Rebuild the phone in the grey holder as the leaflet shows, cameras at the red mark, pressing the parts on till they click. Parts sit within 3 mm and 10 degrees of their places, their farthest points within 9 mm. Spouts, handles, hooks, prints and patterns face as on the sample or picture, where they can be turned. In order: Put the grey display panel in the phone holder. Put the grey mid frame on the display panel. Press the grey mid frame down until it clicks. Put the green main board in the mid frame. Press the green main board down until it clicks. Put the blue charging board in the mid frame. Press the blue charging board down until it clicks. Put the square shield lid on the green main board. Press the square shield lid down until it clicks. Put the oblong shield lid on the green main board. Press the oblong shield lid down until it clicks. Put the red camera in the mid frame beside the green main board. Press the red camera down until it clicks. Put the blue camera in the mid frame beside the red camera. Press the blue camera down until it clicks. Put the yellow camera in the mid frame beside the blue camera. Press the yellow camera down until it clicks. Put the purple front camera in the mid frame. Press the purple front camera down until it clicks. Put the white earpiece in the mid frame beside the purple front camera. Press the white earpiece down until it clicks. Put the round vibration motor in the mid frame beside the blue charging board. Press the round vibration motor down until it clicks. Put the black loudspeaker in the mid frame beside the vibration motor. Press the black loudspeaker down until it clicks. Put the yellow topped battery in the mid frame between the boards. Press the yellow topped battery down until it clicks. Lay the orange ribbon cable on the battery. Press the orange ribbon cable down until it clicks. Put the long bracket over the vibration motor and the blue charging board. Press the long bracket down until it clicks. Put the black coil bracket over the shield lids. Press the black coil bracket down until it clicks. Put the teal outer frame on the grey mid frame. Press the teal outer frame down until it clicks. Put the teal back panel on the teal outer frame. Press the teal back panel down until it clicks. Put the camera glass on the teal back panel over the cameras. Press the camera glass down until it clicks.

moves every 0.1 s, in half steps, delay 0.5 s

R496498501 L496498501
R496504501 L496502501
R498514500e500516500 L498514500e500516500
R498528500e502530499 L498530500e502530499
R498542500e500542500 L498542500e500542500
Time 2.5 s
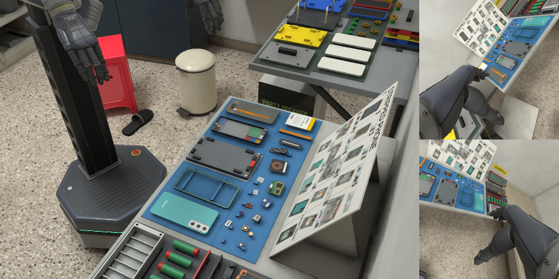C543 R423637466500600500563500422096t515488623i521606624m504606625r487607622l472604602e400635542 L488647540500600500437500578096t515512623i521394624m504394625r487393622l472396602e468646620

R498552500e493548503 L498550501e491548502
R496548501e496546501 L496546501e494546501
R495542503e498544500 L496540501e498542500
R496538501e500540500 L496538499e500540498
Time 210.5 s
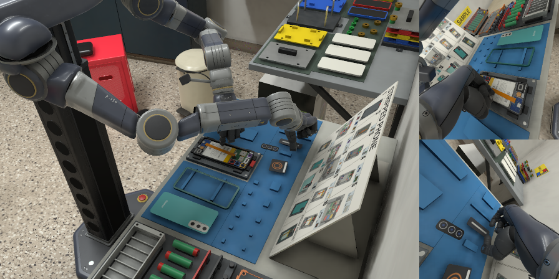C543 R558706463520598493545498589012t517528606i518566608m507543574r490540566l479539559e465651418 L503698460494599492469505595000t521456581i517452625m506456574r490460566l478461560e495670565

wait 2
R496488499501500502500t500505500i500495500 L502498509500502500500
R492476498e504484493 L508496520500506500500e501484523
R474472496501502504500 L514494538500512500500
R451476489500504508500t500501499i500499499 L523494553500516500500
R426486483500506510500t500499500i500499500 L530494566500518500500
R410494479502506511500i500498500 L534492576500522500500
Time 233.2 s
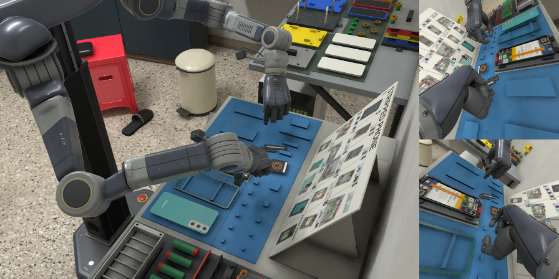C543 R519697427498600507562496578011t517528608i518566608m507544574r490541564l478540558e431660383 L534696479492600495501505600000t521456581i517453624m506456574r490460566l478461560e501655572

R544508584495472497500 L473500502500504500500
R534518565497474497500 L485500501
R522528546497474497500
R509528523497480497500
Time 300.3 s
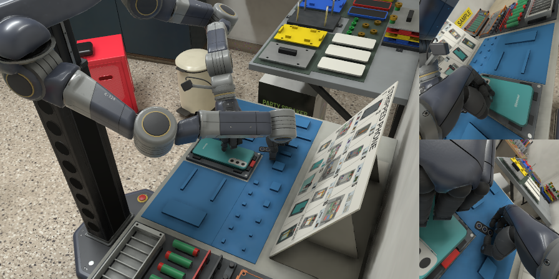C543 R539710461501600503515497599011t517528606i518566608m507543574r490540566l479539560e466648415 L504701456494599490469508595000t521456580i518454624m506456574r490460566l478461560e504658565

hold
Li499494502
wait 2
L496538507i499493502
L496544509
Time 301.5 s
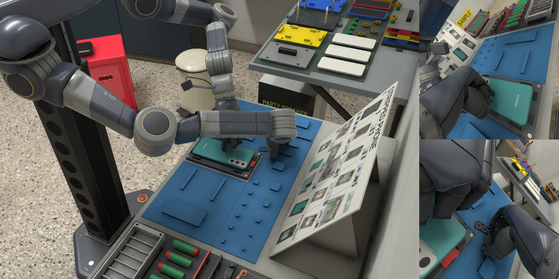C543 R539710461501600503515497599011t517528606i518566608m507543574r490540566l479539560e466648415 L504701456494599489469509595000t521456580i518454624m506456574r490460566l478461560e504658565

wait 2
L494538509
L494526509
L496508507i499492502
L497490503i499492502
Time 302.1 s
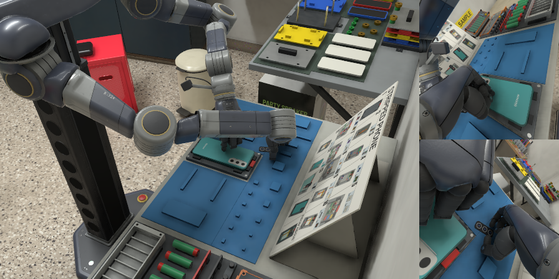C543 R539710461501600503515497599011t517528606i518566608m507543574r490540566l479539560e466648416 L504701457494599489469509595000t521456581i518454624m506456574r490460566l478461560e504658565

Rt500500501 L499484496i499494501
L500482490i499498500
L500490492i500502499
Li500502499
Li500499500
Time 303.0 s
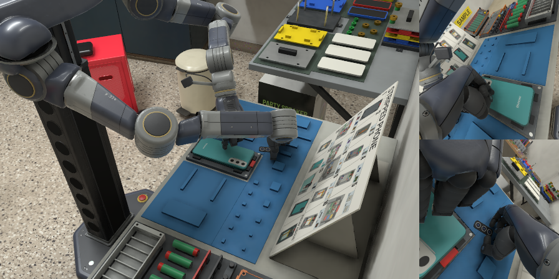C543 R540710461501600503515497599011t517528607i518566607m507543574r490540566l479539560e466648415 L505698456493599493469505595000t521456581i517452625m506456574r490460566l478461560e506656563

L507500496500486500500
L512502493500480500500
L516502491500472500500
L519502490500466498500
L519502490500466498500
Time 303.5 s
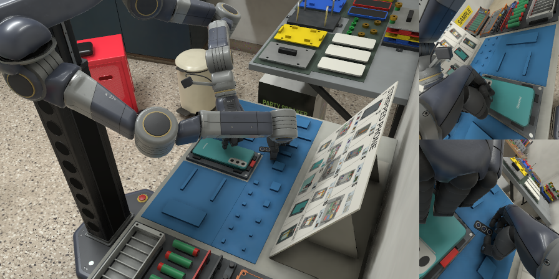C543 R540710461501600503515497599011t517528607i518566607m507543574r490540566l479539560e466648415 L505698456493600493467505594000t521456581i517452625m506456574r490460566l478461560e506656563

L519504490500468500500
L516506491500476500500
L512510493500484498500
L507512496500492498500
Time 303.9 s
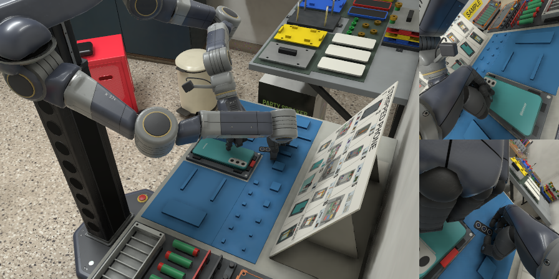C543 R540710461501600503515497599011t517528607i518566607m507543574r490540566l479539560e466648415 L508698455494599492453505588000t521456581i517452625m506456574r490460566l478461560e506659560

L501512496
hold
L496506499
L495506497
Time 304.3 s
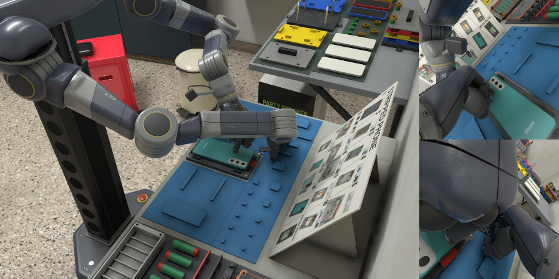C543 R540710461501600503515497599011t517528607i518566607m507543574r490540566l479539560e466648415 L512699453496599490434505575000t521456581i517452625m506456574r490460566l478461560e505664555

Li499499500
Rt501500500
L496506499i499498501
hold
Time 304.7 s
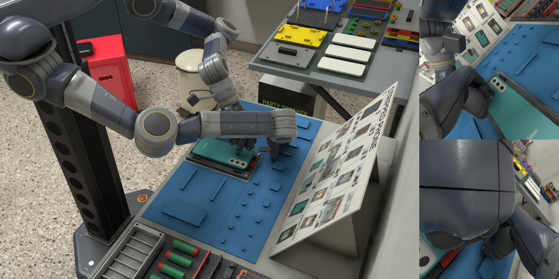C543 R540710461501600503515497599011t517528607i518566607m507543574r490540566l479539560e466648415 L514701452497599490431505573000t521456581i518453624m506456574r490460566l478461560e504665554

hold
hold
L495504497i499497501
L495504495
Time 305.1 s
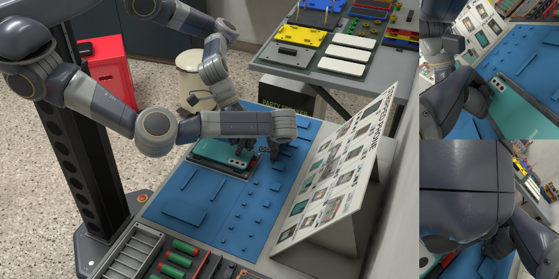C543 R540710461501600503515497599011t517528606i518566607m507543574r490540566l479539560e466648415 L514701451498599490431506573000t521456581i517453624m506456574r490460566l478461560e504665553

Li499496501
L497504497
hold
hold
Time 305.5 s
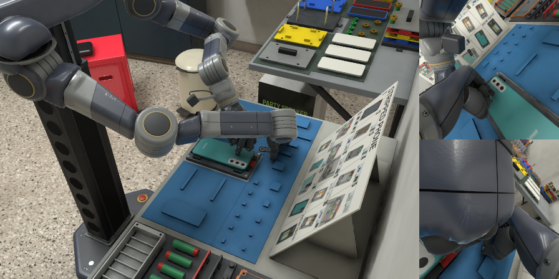C543 R540710461501600503515497599011t517528606i518566607m507543574r490540566l479539560e466648415 L514701451497599490431505573000t521456580i517454624m506456574r490460566l478461560e504665553

L496496499
L495488503i499495502e508490500
L484486509500500500500e504492507
L469490517i500499500
L462492522i500502499
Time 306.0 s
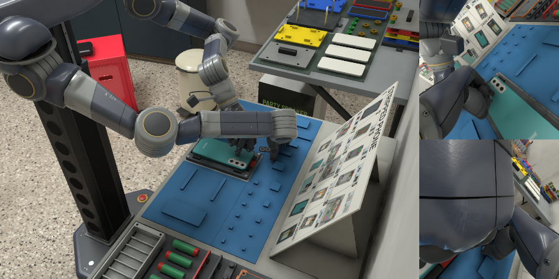C543 R540710461501600503515497599011t517528606i518566607m507543574r490540566l479539560e466648415 L514701451497599490431505573000t521456580i517454624m506456574r490460566l478461560e505665553

L464494522
L469496517i500502499
L479498511i500502499
Li500502500
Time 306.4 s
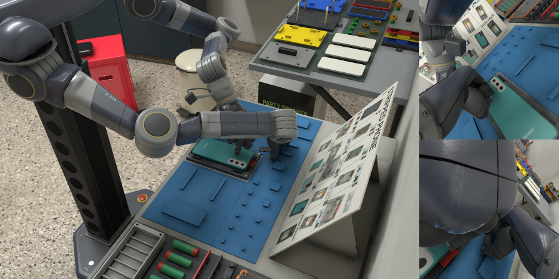C543 R540710461501600503515497599011t518529606i518566607m507543574r490540566l479539560e466648415 L512699452497599490431505573000t521456581i517450625m506456574r490460566l478461560e505664553

L496500501
Rt500499501 Li500501500
Li500499501
hold
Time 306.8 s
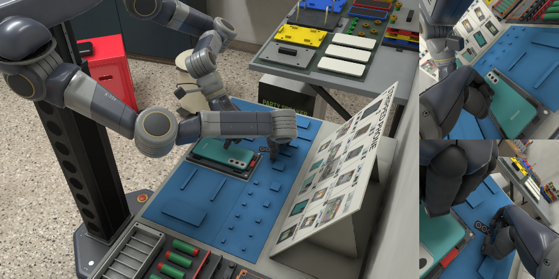C543 R540710461501600503515497599011t518528606i518566607m507543574r490540566l479539560e466648415 L505698456497599490431505573000t521456581i517453624m506456574r490460566l478461560e503666556

L494504499
L492510500
L492514500
L494518501
L496518501
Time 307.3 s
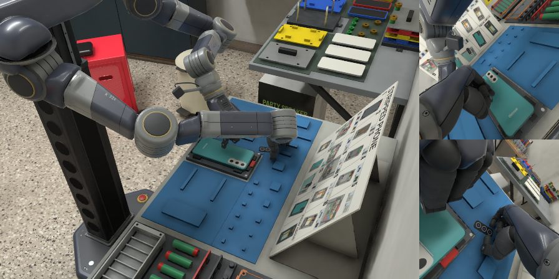C543 R540710461501600503515497599011t518528606i518566607m507543574r490540566l479539560e466648415 L504698457497599490431505573000t521456581i517453624m506456574r490460566l478461560e502666557

L493520503
L493528504
L493532504e495502505
L493532503i499497501
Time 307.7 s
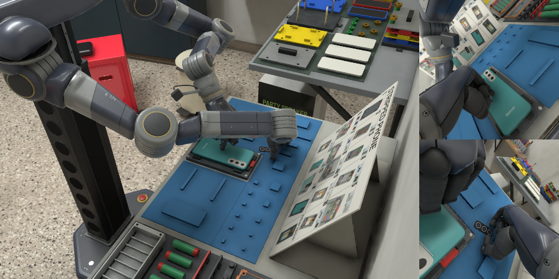C543 R540710461501600503515497599011t518528606i518566607m507543574r490540566l479539560e466648415 L503700457497599490431505573000t521456580i518454624m506456574r490460566l478461560e501667557

hold
hold
Rt500504500i500496500
Rt500505500i500495500 Li499496501
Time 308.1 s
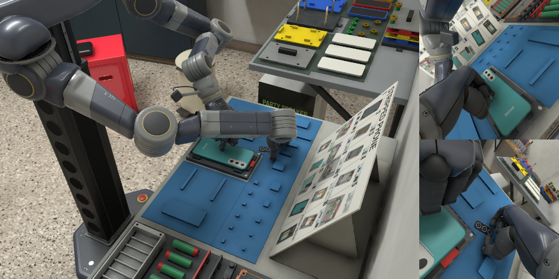C543 R540710461501600503515497599011t517528607i518566607m507543574r490540566l479539560e466648415 L503701457498599488431507572000t521456580i518454624m506456574r490460566l478461560e500668558

hold
Ri501495500
Rt500499499i500499499 Li498492502
Rt501501498i501497498m500500498r500500498l500500498
Rt501503498i501496498m500500497r500500497l501500497 Li498491503
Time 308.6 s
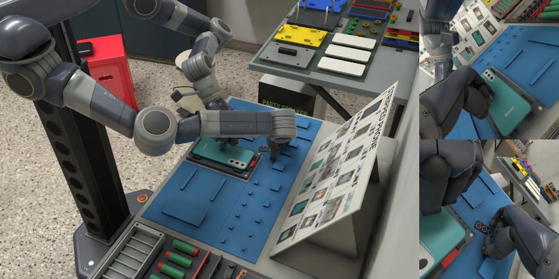C543 R539710461501600503515497599011t517528607i518565608m507543574r490540566l479539560e466648416 L503701457498599488431508572000t521456581i518455624m506456574r490460566l478461560e500668559

Rm500500497
Rt500504498i500495498m500500497r500500497l501501497 Li499494502
Rt500504498m500500497r500500497 Li499493502
Rm500500497l500500498
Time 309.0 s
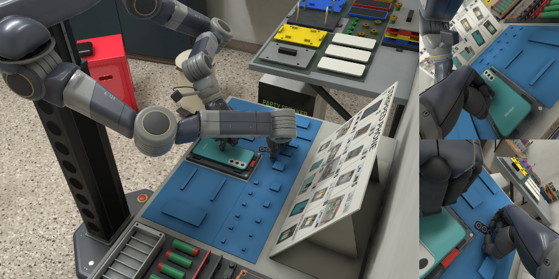C543 R539710461501600503515497599007t517531607i518562608m507543574r490540566l479539560e466648415 L503701457498599488431508572000t521456580i518455623m506456574r490460566l478461560e500668559

R498498500i501495498m500500497r500500497l500500498 L493530504i498492502
R498488500500502500500 L493522504505504503500i499495501
R499476498500504500500m500500497r500501497l500501498 L495512505506510501500i499494502
R495458495500506500500 L501496513506520501500i499494502
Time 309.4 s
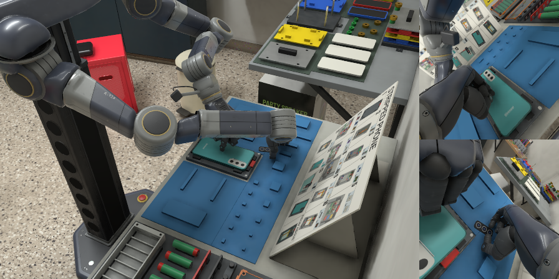C543 R539710461501600503515497599006t518531606i518562608m507543571r490540563l479540557e466648416 L503701457498599488431508572000t521456581i517454624m506456574r490460566l478461560e500668559

R486446489500510500500m500500497r499501498l500501498e489480452 L510480527504530501500
R462456469500516500500e463494422 L525476551502540500500i500499500
R434476450500522500500e434514403 L535484570500548500500i500503499
R421492443500522500500m500501499r500501499l500501499e418522405 L540492577500548500500i501504499
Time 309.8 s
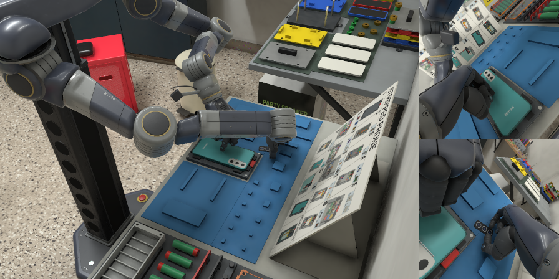C543 R539710461501600503515497599006t518531606i518562608m507543567r490540560l479540554e465648415 L503701457498599488432507573000t521456581i517452624m506456574r490460566l478461560e500667559

R421496443500522500500 L542492576500546500500i501504499e480422567
R432504449500520500500 L538494566500540500500i501504499e477456546
R446508459500516500500 L533494553498534500500e482480525
R467516476502512500500 L521496540500526500500i500501500
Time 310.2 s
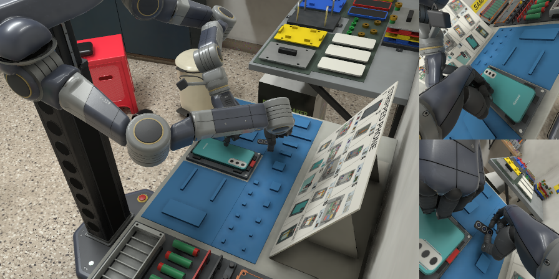C543 R536700458501600502523498597006t518531606i518562608m507543564r490541557l478541552e461646403 L506698463495600491449505586000t521456581i516447626m506456574r490460566l478461560e502658568

R484520490500508500500 L513498526500518500500
R494516499500504502500 L503500513
hold
hold
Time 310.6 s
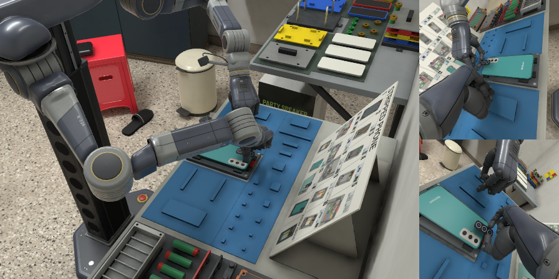C543 R520700446502600502539498592007t518531606i518562608m507544563r490542556l478542551e443650385 L515696479493600494480505598000t521456581i517452625m506456574r490460566l478461560e498641584

hold
hold
hold
hold
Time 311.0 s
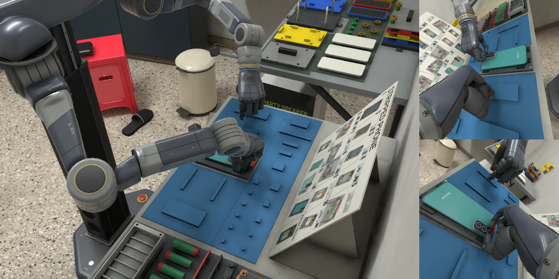C543 R516703442502600502546497589007t518531606i518562608m507544563r490542556l478542551e437653382 L519696486492599494494505600000t521456581i517452625m506456574r490460566l478461560e495641587

L498498500
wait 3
R498500500500498500500
R498502500502496500500
R498504500502496500500
R498506501502496500500
hold
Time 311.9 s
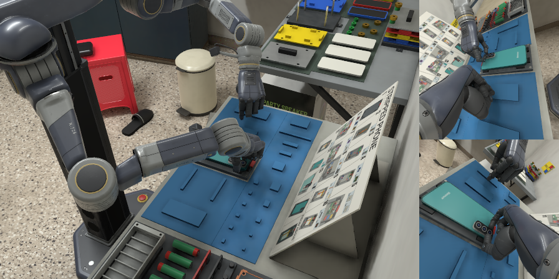C543 R516703442501600502545498589007t518531606i518562608m507544563r490542556l478542551e437653382 L518696486492600494494505600000t521456581i517452625m506456574r490460566l478461560e495641587

hold
hold
Rt500502499i501497498
Rt500499500i500499500
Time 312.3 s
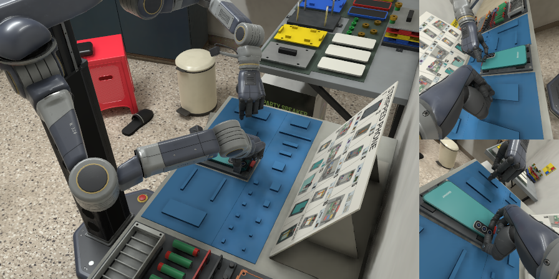C543 R516704442501600503543497590007t518531606i518562608m507544563r490542556l478542551e438653383 L518696486492600494494505600000t521456581i517452625m506456574r490460566l478461560e495641587

Rt500498500i500502500
Rt500497500i499503500
Ri499505500m500500502r500500501l500499501
Rm500499506r500499502l500500503
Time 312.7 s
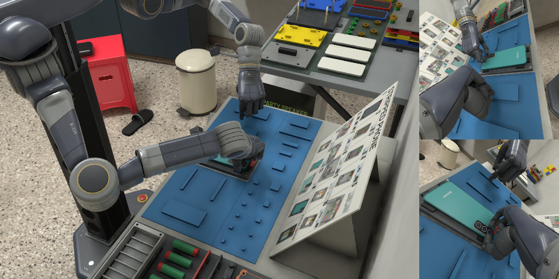C543 R516704443500600503542497590007t518531606i518562608m507544563r490542556l478542551e438654383 L518696486492600494494505600000t521456581i517452625m506456574r490460566l478461560e495641587

Ri500501500m500498507r500499506l500499504
Rm500499507r500499504l501498506
Rm499500505 L496500493500502500500
Rm499501504r500500502l500499502 L496500483
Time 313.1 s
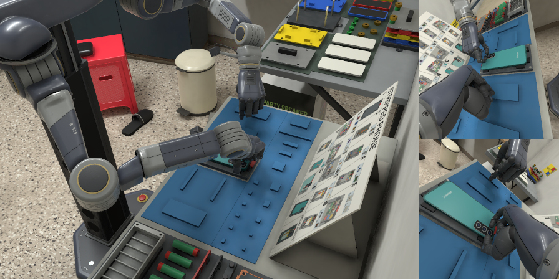C543 R516704443500600503542497590010t518529606i518564608m507544563r490542556l478542551e438654383 L518696486492600494494505600000t521456581i517452625m506456574r490460566l478461560e495641587

R497494497500502500500l500500502 L495500468500504500500
R497484495502504500500r500500502 L493500449500506500500
R494476480502510500500r500500502 L490500430500508500500e553496440
R489476458503518503500r500500502l501499501 L487500413500510500500e559498425
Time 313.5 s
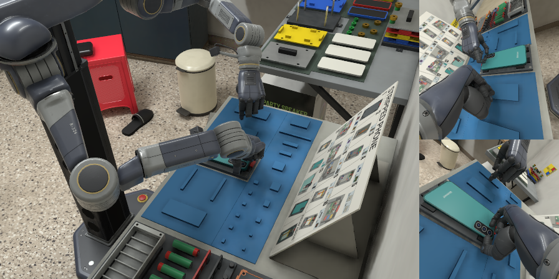C543 R516705443500600503542497590011t518528607i517566608m507543571r490541561l478540556e438654383 L518696486492599494494505600000t521456581i517452625m506456574r490460566l478461560e495641587

R484480435503526503500r500500502 L488502403500512500500e558502411
R483484416505532503500 L487502398500512500500e551506405
R482488412505532505500 L487500407499512498500e541502411
R483490422505528505500 L489502424499510498500
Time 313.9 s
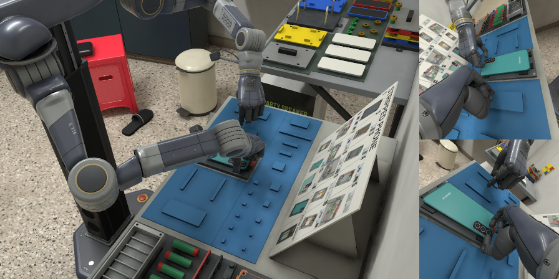C543 R516702442500600504545496589012t518528607i518566608m506543574r490541563l478540559e437653382 L518696477491599495498505600000t521456581i517452625m506456574r490460566l478461560e501642581

R487490442503522503500 L492500445498506500500
R490494463501514502500 L494500464498504500500
R492496480500508500500 L496498481
L497498493
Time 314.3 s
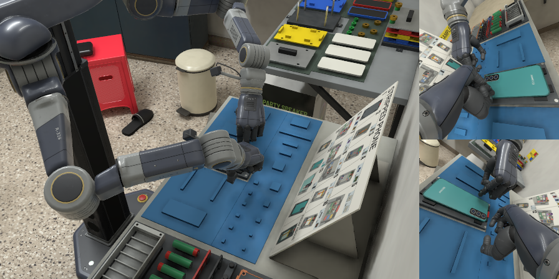C543 R513699426499600507562495578012t518528607i518566608m506543574r490541565l479539560e428652377 L515697456490599496507505600000t521456581i517452625m506456574r490460566l478461560e513642563

hold
hold
hold
hold
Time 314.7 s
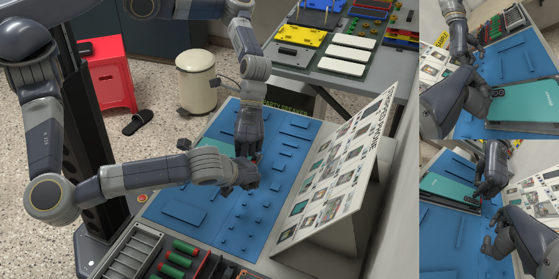C543 R511697415498599510573495568012t518528607i518566608m506543574r490541566l479539560e420653374 L514697444491599496512505599000t521456581i517452625m506456574r490460566l478461560e517642550

hold
R500498502 L500498502
hold
hold
L500500502
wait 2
L497504505
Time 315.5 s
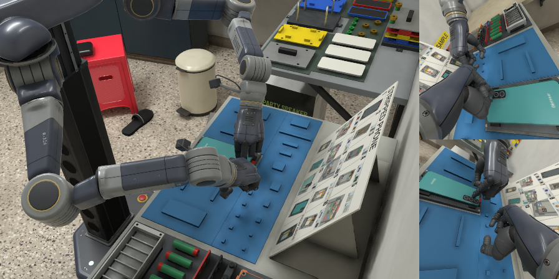C543 R511697415498599510573494568012t518528607i518566608m506543574r490541566l479539560e419653374 L514697444491599496511505599000t521456581i517452625m506456574r490460566l478461560e517642549

L494510507
L494516507
L497520505
R498500501 L499520506
L499518506502502500500e499504498
L499518506
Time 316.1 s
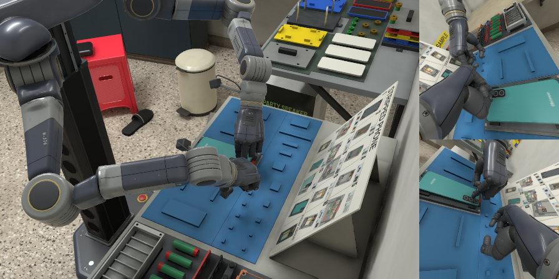C543 R511697415498599510573494568012t518528607i518566608m506543574r490541566l479539560e419653374 L514698445491599496511505599000t521456581i517452625m506456574r490460566l478461560e517643549

Li499498500
hold
hold
Li500498501
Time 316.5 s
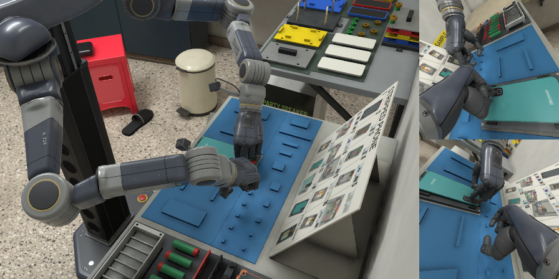C543 R510697415498599510573494568012t518528607i518566608m506543574r490541566l479539560e419653374 L514700445491599495511507599000t521456581i518453624m506456574r490460566l478461560e516645550

Li500498501
R498498501t499496500i499504500 L498516508
R491494504500502500500t498488502i499512500 L498506508i499496501
R480488506500506500500t497483509i498520512e482492490 L498492510
R463478508500510500500t498481515i498523517 L499472514502498499500
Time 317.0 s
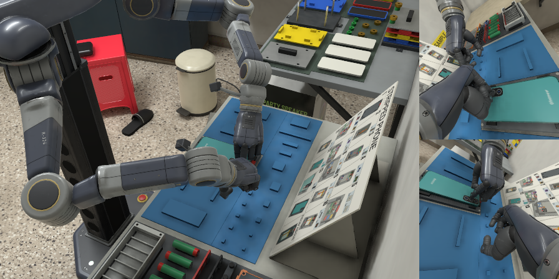C543 R510697415498599510573494568012t518528607i518566608m506543574r490541566l479539560e419653374 L514701445490599495512506599000t521456580i518454624m506456574r490460566l478461560e516645550

R446470512500514500500t500475515i499524514 L502450525500496498500
R431462515500520500500t501477507i500516504 L505452557500490500500i500498501e489472555
R422458517500522500500t500485501i500510499 L511466587500486500500e474476584
R428462516500520502500t499493499i500504499 L515474602500484500500i500499500e459486595
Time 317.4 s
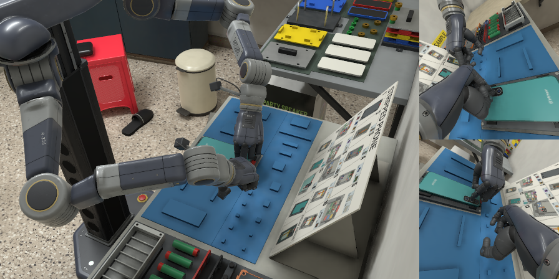C543 R509697415498599510574494567023t516520608i517574609m506543574r490541566l479539560e418653373 L514700445490599496512506599000t521456581i517452624m506456574r490460566l478461560e516644550

R442470513500516502500 L517476605500484500500e449490595
R459478509500512502500 L517476603500484500500e442490589
R472486506502508500500 L514478598502484500500e438492580
L513480585501486502500e441494566
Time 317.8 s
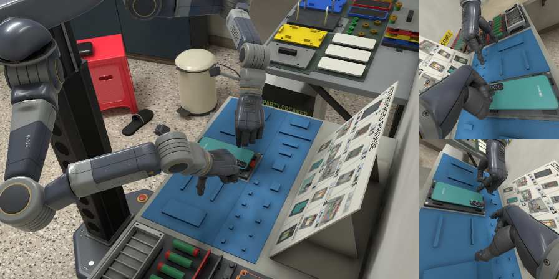C543 R497690417500599510582494557065t516492624i515601625m506543574r490541566l479539560e407651370 L515692454491599496507505600000t521456581i517452625m506456574r490460566l478461560e516640557

R496498501 L511484568500488502500e452492548
L507488549500492500500
L503492531502496500500
L501496515502498500500
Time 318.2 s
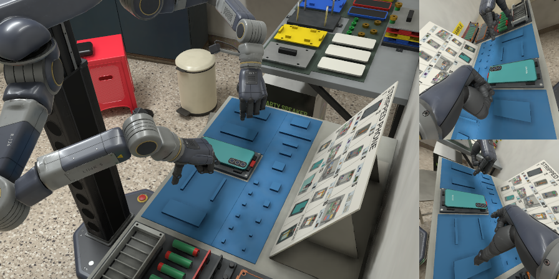C543 R486684420501600510588495547071t515488623i515604624m506543574r490541566l479539560e395649369 L519687477492600494494505600000t521456581i517452624m506456574r490460566l478461560e505637578

hold
hold
hold
L498500501
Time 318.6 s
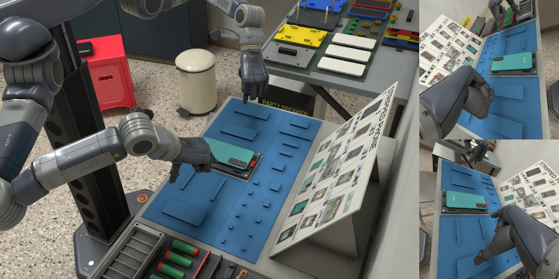C543 R485683420501599511588494546071t515488623i515604624m506543574r490541566l479539560e393650370 L521683490492599493486506599000t521456581i517452624m506456574r490460566l478461560e493636590

Li500502500
Lt500500508i499494502m500500504
Lt498508529i499474505m499496522r499502513l500502505
Lt496533542i500455503m498474543r498491538l500500526
Lt495551534i504452498m498448545r497455554l497475546
Lt496546515i505466495m499447527r498436541l493440538
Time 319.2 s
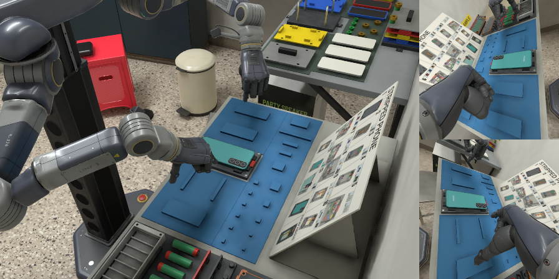C543 R485683420501599511588494547071t515488623i515604624m506543574r490541566l479539560e393649369 L521683491492599494486505599000t521456581i517452624m506456574r490460566l478461560e492635591

Lt498529500i504483496m500462508r499444516l494437516
Lm500482500r501476500l498462498
Lr500490498l501487495
Ll500494497
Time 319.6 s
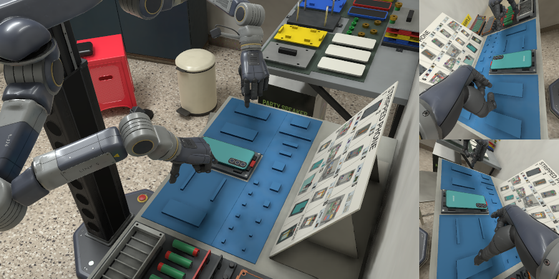C543 R485683420501599511588494547071t515488623i515604624m506543574r490541566l479539560e393649369 L521683491492599494486505599026t518473617i516419629m504444609r489459593l479464577e492635591

hold
hold
hold
hold
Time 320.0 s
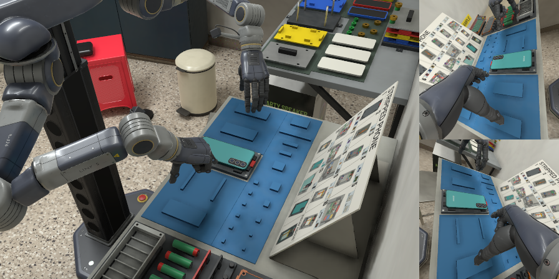C543 R485683420501599511588494547071t515488623i515604624m506543574r490541566l479539560e393650369 L521683491492599494486505599096t515511623i521395624m504395626r488398623l472401605e492635591

hold
hold
hold
hold
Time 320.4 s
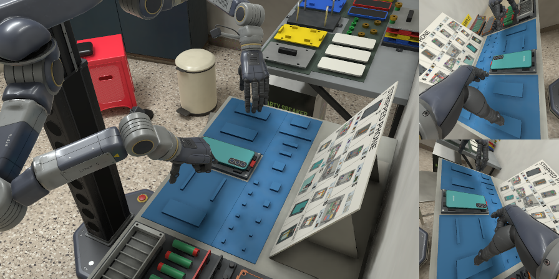C543 R485683420501599511588494547071t515488623i515604624m506543574r490541566l479539560e393650369 L521683491492599494486505599096t515512623i521394624m504394626r487394622l472395602e492635591

hold
hold
hold
hold
